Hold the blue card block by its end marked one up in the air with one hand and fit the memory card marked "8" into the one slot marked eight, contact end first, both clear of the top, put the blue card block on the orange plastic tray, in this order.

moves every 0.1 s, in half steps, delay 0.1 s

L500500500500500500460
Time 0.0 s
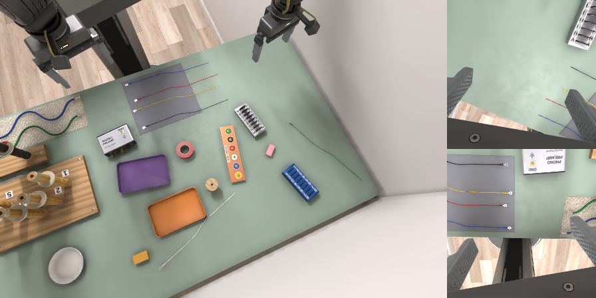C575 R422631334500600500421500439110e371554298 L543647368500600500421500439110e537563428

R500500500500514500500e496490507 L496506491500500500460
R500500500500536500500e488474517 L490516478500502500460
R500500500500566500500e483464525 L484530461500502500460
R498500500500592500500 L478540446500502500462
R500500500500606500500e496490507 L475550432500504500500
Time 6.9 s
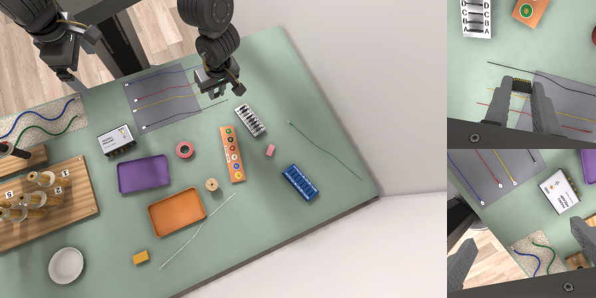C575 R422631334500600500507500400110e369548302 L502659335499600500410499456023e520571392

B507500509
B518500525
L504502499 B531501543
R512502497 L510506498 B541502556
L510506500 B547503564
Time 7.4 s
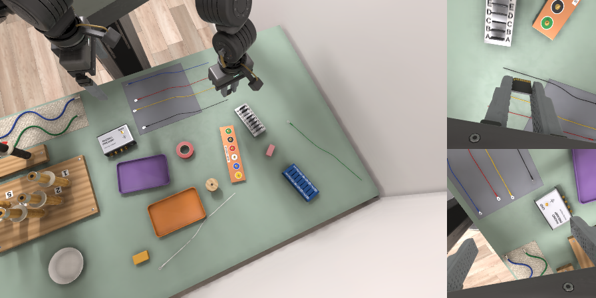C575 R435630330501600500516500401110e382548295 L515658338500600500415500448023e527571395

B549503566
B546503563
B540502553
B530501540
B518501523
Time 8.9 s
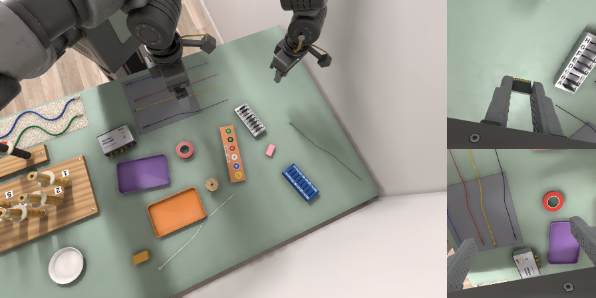C575 R477630324500600500540500408110e438548276 L552659352500600500430500428023e551571411

R517508494500508498464
R535518485499516496500
R556530476499524494500
R571536470498530490500
R582542465497534488500
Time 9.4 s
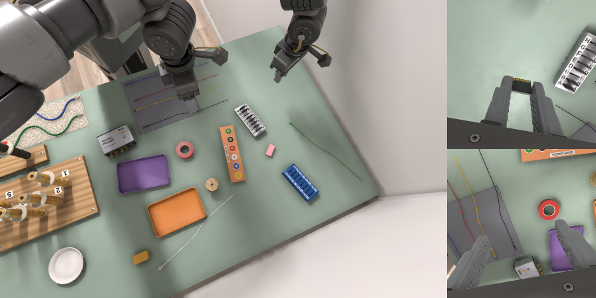C575 R486635320503600499528498404074e442551276 L553659352500600500430500428023e551571411

R588544464497536488500e547532505
R590544463497538488500e547534507
R590544463497540488500e548536509
R587546462497538488500e546538511
R589546461497538486500
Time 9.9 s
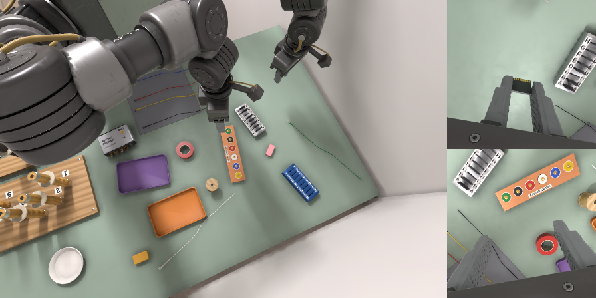C575 R508646310511599494494495400074e454560276 L553659352500600500430500428023e551571411

R589544461497538486500
R589544461497538486500
R589546461495538489500
R590544463497538488500
R589544461497540486500e550544535
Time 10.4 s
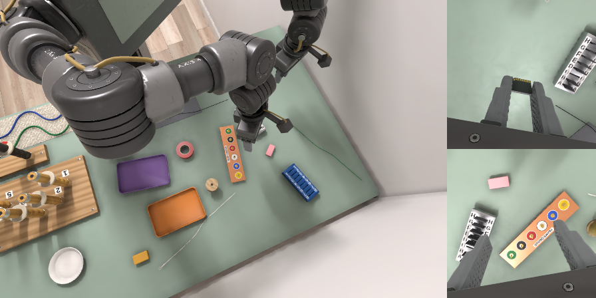C575 R531658300517598487461494408074e467572281 L553659352500600500430500428023e551571411

R587544462497538486500
R585542462495538487500
R582540465497536488500
R573536470497530488500
R564530474498526490500
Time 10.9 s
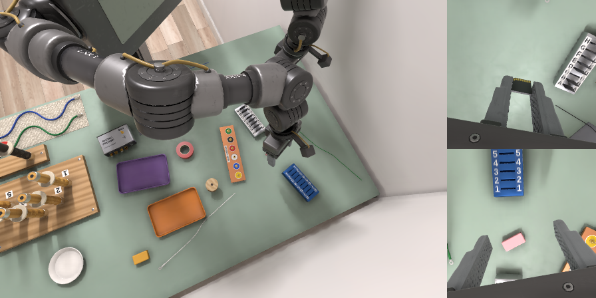C575 R553669290520595478432497426074e480585292 L553659352500600500430500428023e551571411

R552524479498522492500
R539518484499518494500
R522510490
R509502496497504497500
hold
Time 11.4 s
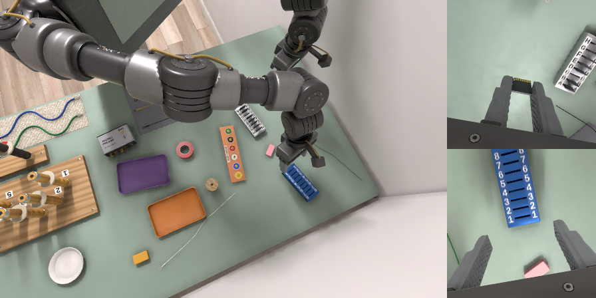C575 R563675286521594474422500437074e489596304 L553659352500600500430500428023e551571411

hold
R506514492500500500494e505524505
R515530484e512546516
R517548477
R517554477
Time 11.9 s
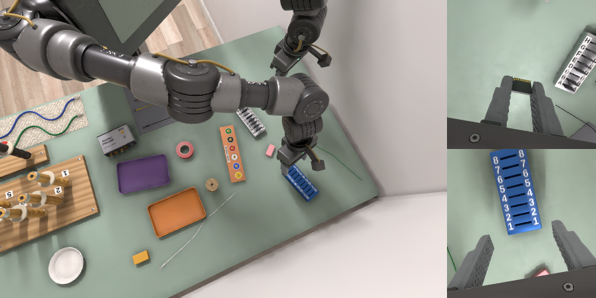C575 R565679284521594473422500438068e490600305 L553659352500600500430500428023e551571411

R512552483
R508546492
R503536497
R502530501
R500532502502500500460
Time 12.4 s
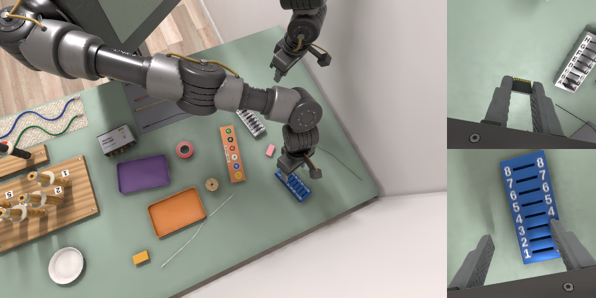C575 R567688280521594472422499438068e493613314 L552658352500600500430500428023e551571411

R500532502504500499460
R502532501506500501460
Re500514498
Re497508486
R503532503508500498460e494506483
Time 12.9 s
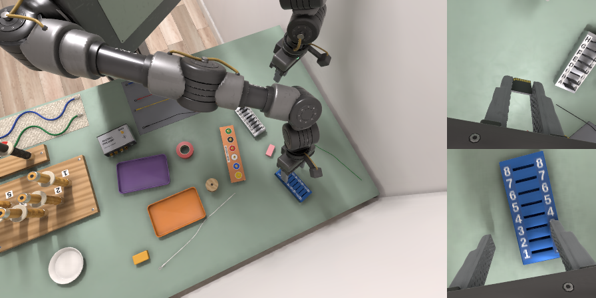C575 R566688280520593470421497438060e494614316 L552659352500600500430500428023e551572411

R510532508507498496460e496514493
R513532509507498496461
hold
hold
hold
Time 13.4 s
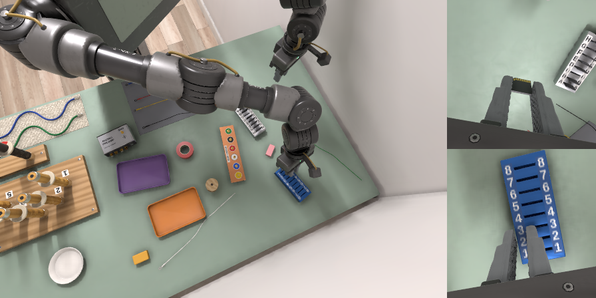C575 R566688281521593471422498438013e493613315 L552658352500600500430500428023e551571411

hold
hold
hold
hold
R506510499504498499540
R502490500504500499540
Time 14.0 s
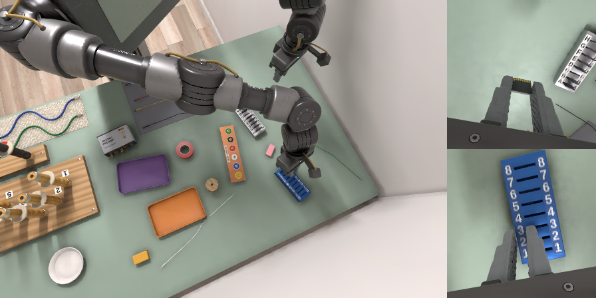C575 R566688281521594472422499438013e493613314 L552658352500600500430500428023e551571411

R489470507504500499540
R475450514502500500540
R464448521501500498534
R462462522
R471480515500500500500
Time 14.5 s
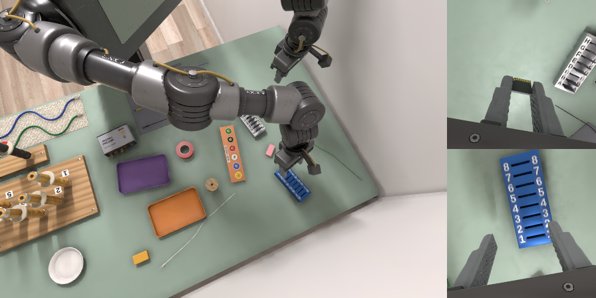C575 R562680283521594473422500438069e488603301 L553659352500600500430500428023e551571411

R480492511
hold
hold
R498500500
hold
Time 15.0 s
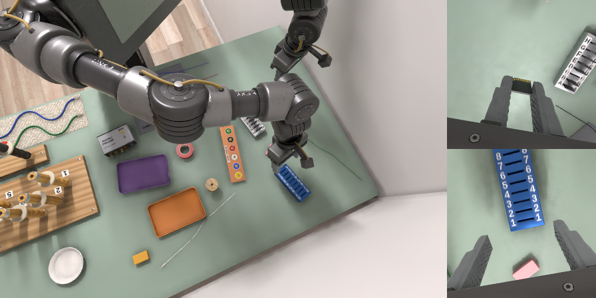C575 R558677286522594473422500438074e485599295 L553659352500600500430500428023e551571411

R500502498500500500494
R504512491
R508524482
R511538477
R512544474500500500500
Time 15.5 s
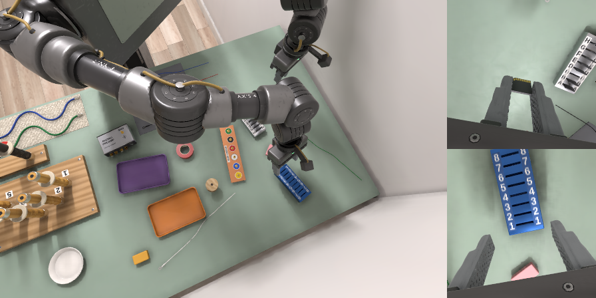C575 R558680284521594473422500438068e485601295 L553659352500600500430500428023e551571411

R508544484
R502540493
R500532498500500500500
R500524500
hold
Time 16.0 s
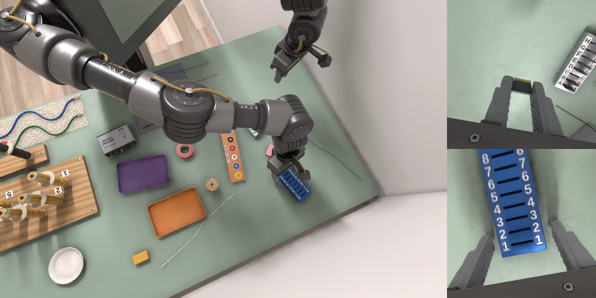C575 R560690280521594473422500438068e487609298 L553659352500600500430500428023e551571411

R500504500
hold
R500500500500500500460
R500500500500500500460
R500500500500500500460
R500500500500500500460
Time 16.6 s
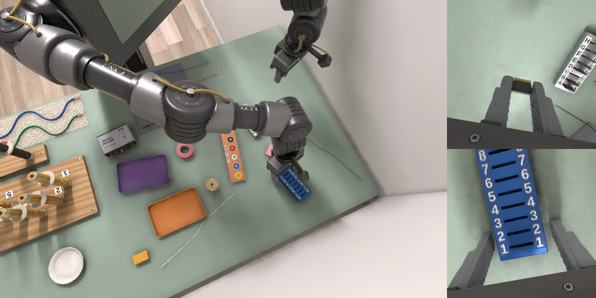C575 R560692280521594473422500438064e487610298 L553659352500600500430500428023e551571411

R498498500500500500460
R498498500500500500490
R500500500500500500490
R500498500500500500490
hold
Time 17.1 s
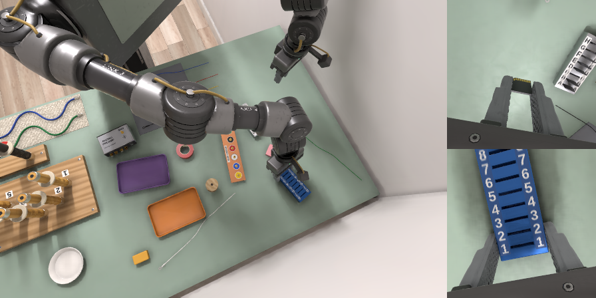C575 R560692280521594473422500438052e487610298 L553659352500600500430500428023e551571411

hold
hold
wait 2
R500484500
R498464500500498500500
R497440505500494500500e490450484
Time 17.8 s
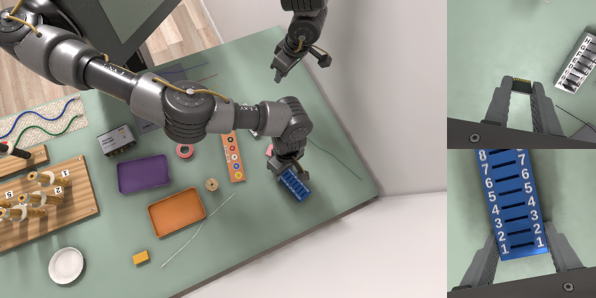C575 R560691280521594474422500438052e487610298 L553659352500600500430500428023e551571411

R491426515500488500500
R486432528500478500500 L496494501500506500500
R481450538500468498500 L496490501500514500500
R478468543500462500500 L496488501500524500500
R478474543500462500500 L496484499500530500500
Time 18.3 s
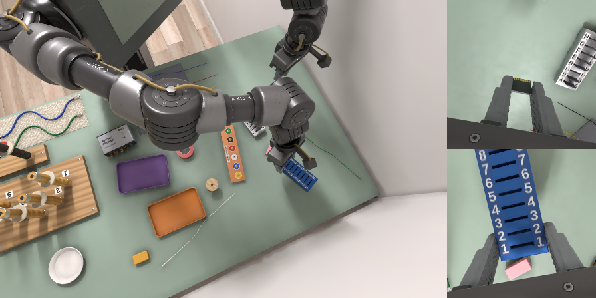C575 R557676287526594478435500424052e482597291 L552658352500600500426500433023e550571411

R478476545500462500500 L496480499500534500500
R476478545500462498500 L494480501500536500500
R476478545500462500500 L492480502500538500500
R476478545500462500500 L494478501500538500500e490474502
R476478545500462500500 L494478501500536500500e488474503
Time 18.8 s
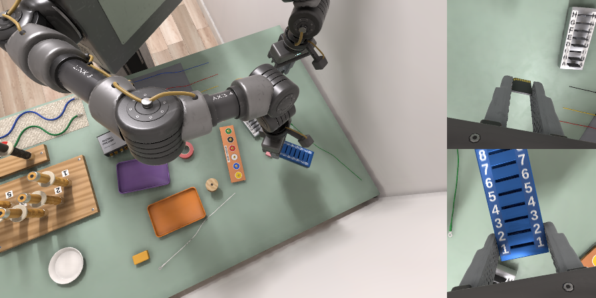C575 R551670298531594488465500406052e476591283 L551653352500600500408500460023e548567411

R476478545500462498500 L494478501500538500500e488478503
R476478543500462498500 L494480501500538500500e490482502
R476476545500462500500 L494478499500538500500e490480502
R476480545500462500500 L494480499500536500500e488480503
R476478545500462500500 L494480501500538500500
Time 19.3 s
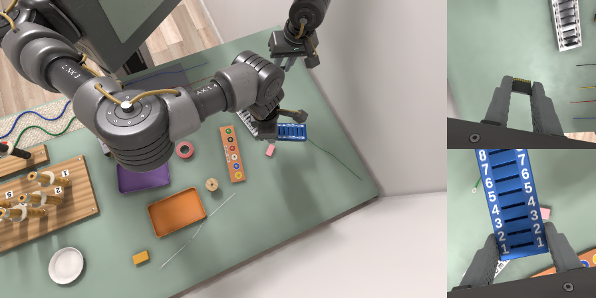C575 R545665309533594499499500400052e472586279 L550647352500600500400500493023e546561412

R476478545500462500500 L494478501500538502500
R476478543500464498500e489480497 L494478499500536502500
R474478544501464498500e489480497 L494480499500536500500
R474476544502462500500e491482498 L494480501500538500500
R474478544500462500500e494484499 L492478502498538500500
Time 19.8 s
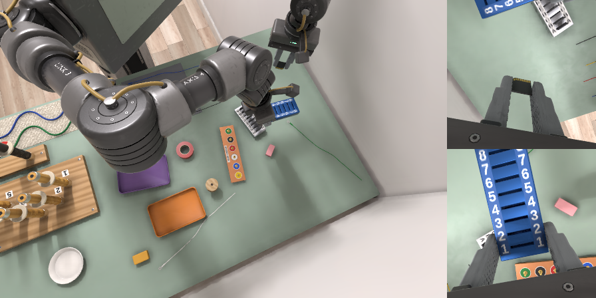C575 R538660321532594511532500405052e469582278 L548642352499600500404499527023e542556412

R476478545500462500500e494486499 L494478501498538500500
R478478543502464500500e497486503 L494478501500538500500
R479480538502468500500e497486503 L494480499500536500500
R481484530500474498500e497488503 L494484499500534500500
R483488525500478498500e499492502 L496488499500532500500
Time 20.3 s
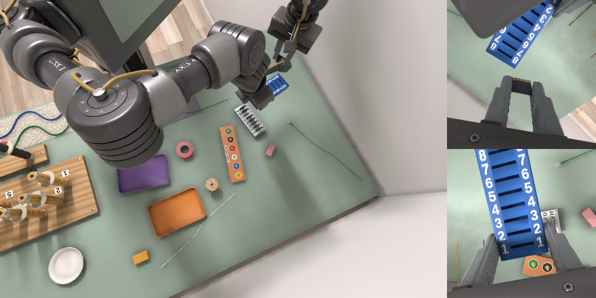C575 R532655332526594520561500421052e468578279 L547637352499600500418499557023e539551413

R487488522502482500500e499494502 L496494501500528500500
R490490517502486500500e499494502 L496504501500520500500
R494494510 L498520500500512500500
L498526500
L500520500
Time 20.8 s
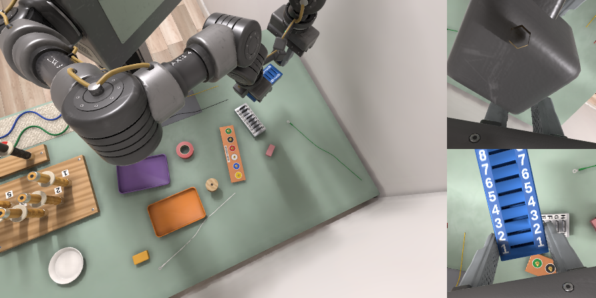C575 R530654336524594523570500428052e468576280 L546638352499600500431499572023e538550413

L500508500
hold
hold
hold
L498512500498500500500
L496522499
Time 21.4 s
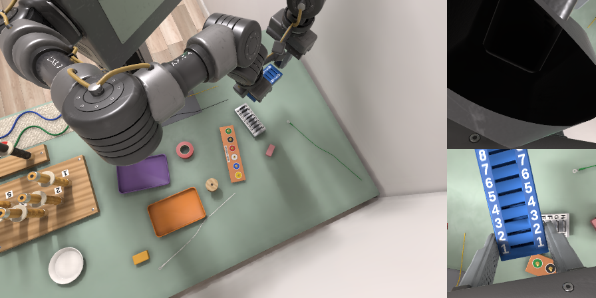C575 R530654336524594523570500428052e468576279 L546640352499600500430499572023e539552413

L498524500
L498518500
L498512500
L498508500
L500506500
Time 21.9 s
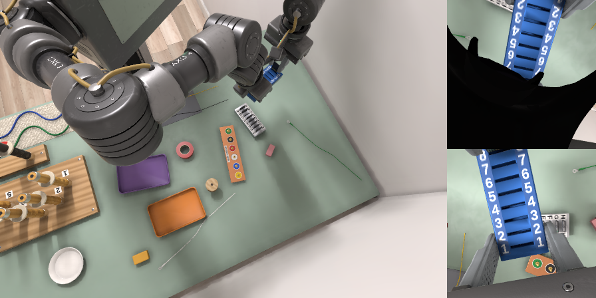C575 R530654336524594523570500428052e468576279 L546645352499600499431499572023e541555413

L500504500
L500504500
hold
L498502500
hold
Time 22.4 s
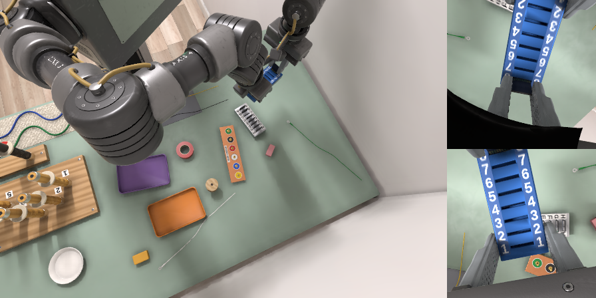C575 R530654336524594523570500428052e468576280 L546646352499600499431500572023e542555412

hold
hold
L500504500
L500508502498498500500
L499510502
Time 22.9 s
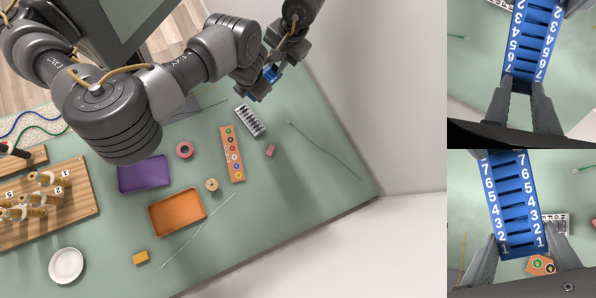C575 R530654336524594523570500428052e468576279 L546647352499600499430500572023e542556412

L498510500
L500510500
L500510500
hold
hold
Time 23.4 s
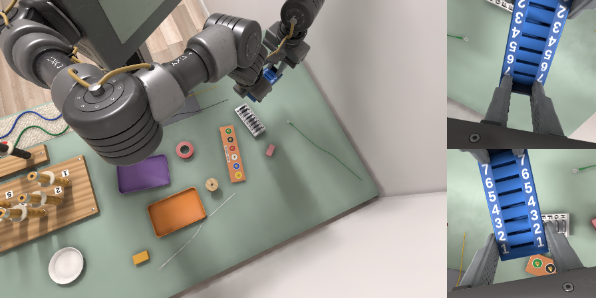C575 R530654336524594523570500428052e468576280 L546650352498600499430500571023e543557412

hold
L498500500
hold
L498502499502502500500
L497502497
L497504497
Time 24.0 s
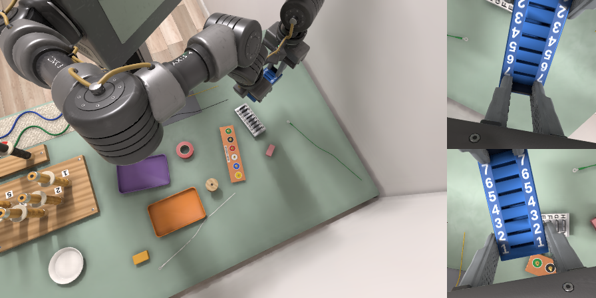C575 R530654336524595523570500428052e468576280 L546650352499600499430500572023e543558412

L498506499
hold
hold
hold
L498502499
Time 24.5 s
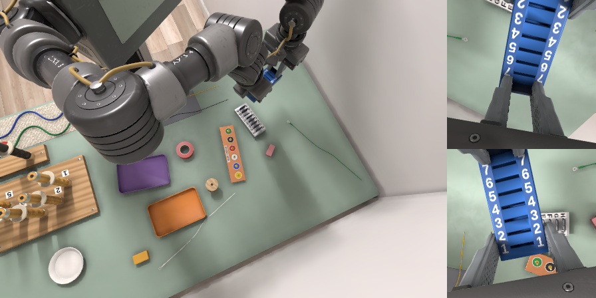C575 R530654336523595522570500428052e468576280 L545651351499600500430500572023e543558411

L498502499500500502517
R500496502 L500500500
R500498500501500498500 L500498502500500500500e496492501
L499486502
R498498499500500500500 L499468502
R498498500 L506452507
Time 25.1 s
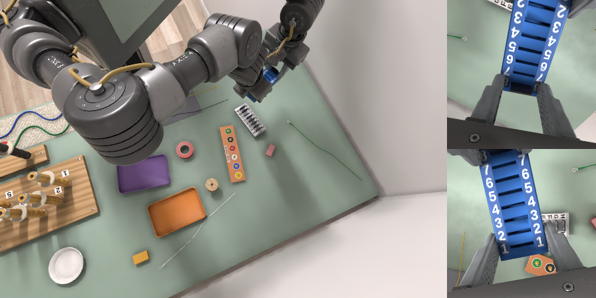C575 R530654335524594523570500428052e468576280 L546650352499600500430499572040e542556411

L516446515
L527454526
R498498499 L533470535
R488502484500502500500 L535480535
R473506467500504500500 L530486528500500498500
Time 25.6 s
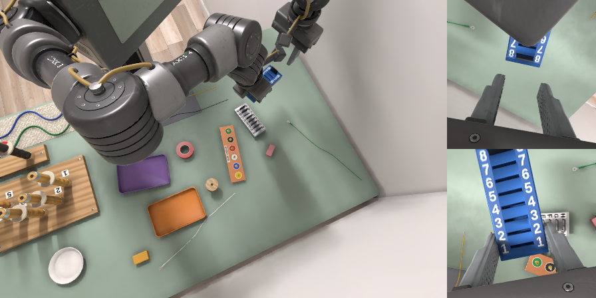C575 R529654335523595522570500428052e468576280 L550639356499600500430499572040e541551418

R458510447502506500500 L516492515
R444514431501508498500
R435516419501510498500e426512436 L498500499500500500500
R431518414502510500500e419512438
R431518414502510500500
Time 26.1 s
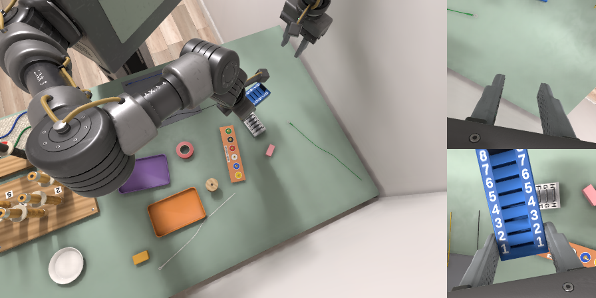C575 R518658321525594521565499424052e455579267 L555637360499600499430500572040e542550421

R429518414500510500500
R430518416500510500500
R431518414502510500500 L498498500
R431520414501510498500e398522461
R431520414500510498500
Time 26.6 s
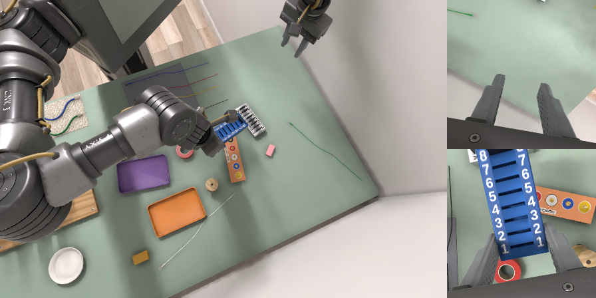C575 R500663299527594519558500419052e431585252 L554637360499600499430500572040e542550421

R431518414500510498500
R429518414502510500500
R429518414502510500500
R432518416500510498500
R432518416500512498500e407522500
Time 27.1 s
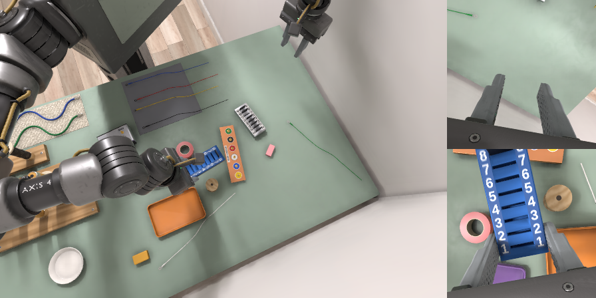C575 R482669276529594518551500414052e404592246 L554637360499600499430500572040e542550421

R432518416500512500500
R437516419500510500500
R440518424500508498500
R449514434500508498500
R456510445500508498500
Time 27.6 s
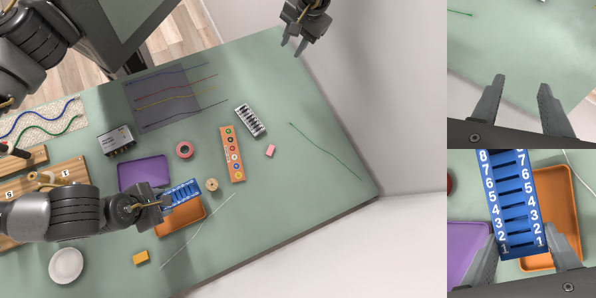C575 R465674255531594515543500410052e383599247 L554637360499600499430500572040e542550421

R465506457500506500500
R471506468500504500500
R485502481
hold
hold
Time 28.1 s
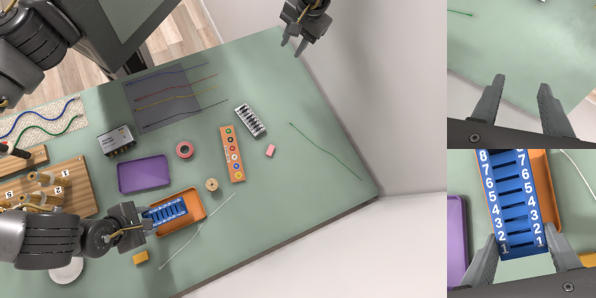C575 R456676244532594513539500408052e375602248 L554637360499600499430500572040e542550421

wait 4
R500496502
hold
hold
hold
R511510503
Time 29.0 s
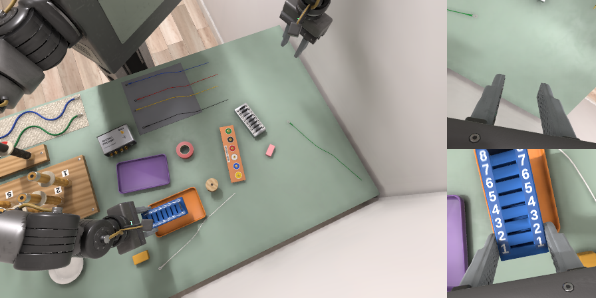C575 R456676244532594513539500408052e375602248 L554637360499600499430500572040e542550421

R520526505
R524540506
R524544506501498498500e525504494
R516544504
R507538502
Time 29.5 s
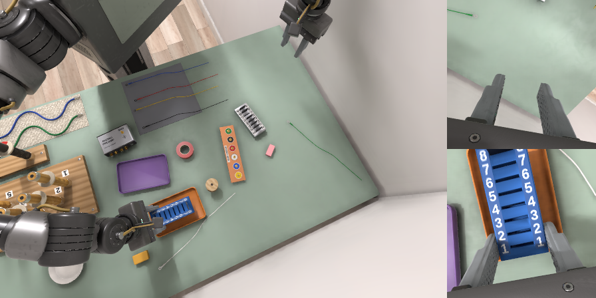C575 R461684245532594514539500408052e380603247 L554637360499600499430500572040e542550421

R500530502
R499518502
R498508500
R500500500500500498500
hold
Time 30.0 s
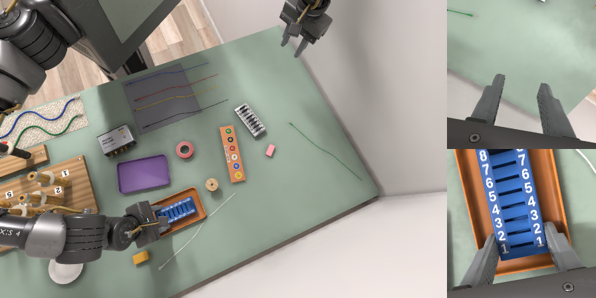C575 R462691245532594514539500408052e382605246 L554637360499600499430500572040e542550421

hold
R500498502500500500511
R500496502
R500482500
R498468500
